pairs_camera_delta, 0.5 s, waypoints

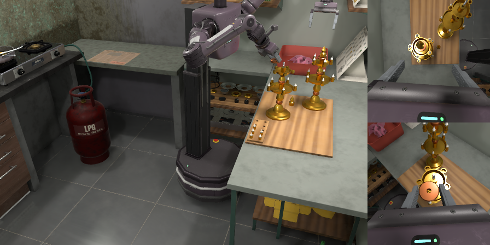R 467 -328 1740, 61 45 65, 48 43 -76, 47. L 745 -520 1839, -12 97 21, -90 -20 40, 110. Base. Camera 1763, -4 -86 -51

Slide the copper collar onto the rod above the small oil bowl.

R: position x=+10 y=-7 z=+2 rotation rx=+0.1 ry=-0.4 rz=-0.4 grip=-10 | L: position x=-2 y=-1 z=+0 rotation rx=+0.0 ry=+0.0 rz=+0.0 | base forward=+0 left=+0 turn_left=+0.0
